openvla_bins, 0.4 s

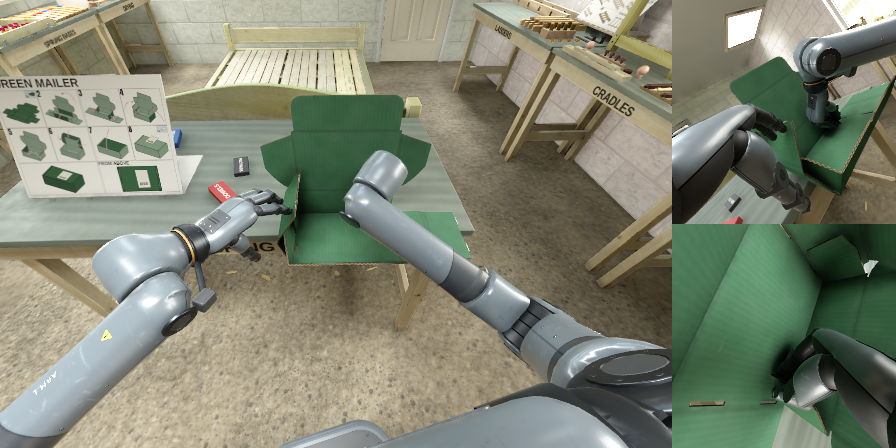R 102 -12 688, 56 33 76, -78 -9 62, 0, tips 16 34 124, 24 51 124, 6 48 121, -13 47 119. L -130 15 530, 33 22 92, -48 88 -4, 90, tips 17 7 124, 29 -101 125, 6 -100 125, -17 -100 121. Base. Head -15 48. Camera 1304, 0 -67 -74

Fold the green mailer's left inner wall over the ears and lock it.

128 129 129 128 128 128 0 128 128 128 128 128 128 128 128 128 128 128 128 146 144 130 136 106 98 238 128 128 128 128 129 129 128 128 128 128 128 128 128 128 128 128 128
